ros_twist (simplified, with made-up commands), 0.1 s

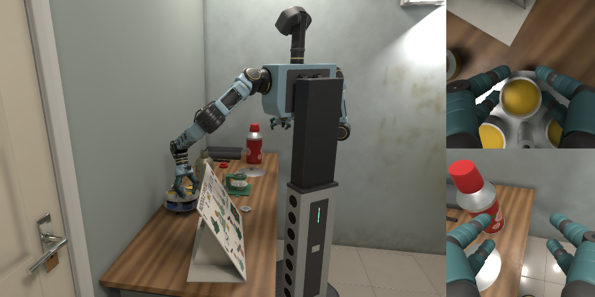R 412 -179 301, 74 -34 -58, -42 -91 0, 67, tips 19 -42 131, 19 42 131, -19 42 131, -19 -42 131. L 139 517 100, -42 -2 -91, -5 100 0, 28, tips 19 24 129, 19 -20 129, -19 -32 131, -19 32 131. Base. Camera -1090 916 684, 87 -41 -28, -43 -90 -1

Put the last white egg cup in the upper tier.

right_twist: {linear: {x: 0.000, y: 0.000, z: 0.000}, angular: {x: 0.00, y: 0.00, z: 0.00}}
right_gripper: {position: 0.068}
right_thumb: {thumb_x: 0.000, thumb_y: 0.000, thumb_z: 0.000}
right_index: {index_x: 0.000, index_y: 0.000, index_z: 0.000}
right_middle: {middle_x: 0.000, middle_y: 0.000, middle_z: 0.000}
right_ring: {ring_x: 0.000, ring_y: 0.000, ring_z: 0.000}
left_twist: {linear: {x: 0.000, y: 0.000, z: -0.005}, angular: {x: 0.00, y: 0.00, z: 0.00}}
left_gripper: {position: 0.029}
left_thumb: {thumb_x: 0.000, thumb_y: 0.021, thumb_z: 0.005}
left_index: {index_x: 0.000, index_y: -0.032, index_z: 0.012}
left_middle: {middle_x: 0.000, middle_y: -0.028, middle_z: 0.010}
left_ring: {ring_x: 0.000, ring_y: 0.027, ring_z: 0.008}
cmd_vel: {linear: {x: 0.000, y: 0.000}, angular: {z: 0.00}}
